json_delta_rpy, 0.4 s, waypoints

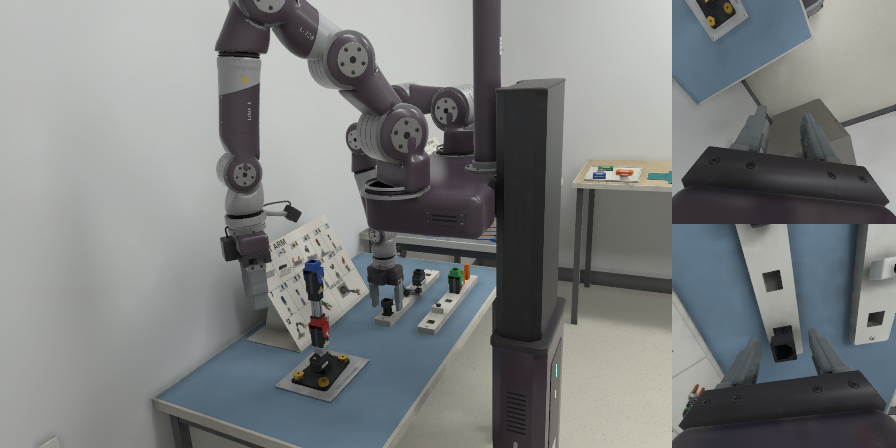R 307 -244 53, -1 0 -100, -100 0 1, 66. L 235 413 372, 0 -1 -100, -78 62 -1, 48. Base. Camera -364 1106 762, 50 -82 -29, -86 -50 -8

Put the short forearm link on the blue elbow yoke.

{"right": {"position": {"x": 0.7, "y": 1.6, "z": -0.4}, "rotation": {"roll": -0.3, "pitch": -0.1, "yaw": 0.0}, "grip": 0.28}, "left": {"position": {"x": 0.0, "y": -0.5, "z": 0.2}}, "base": {"forward": 1.0, "left": 0.4, "turn_left": 0.0}}
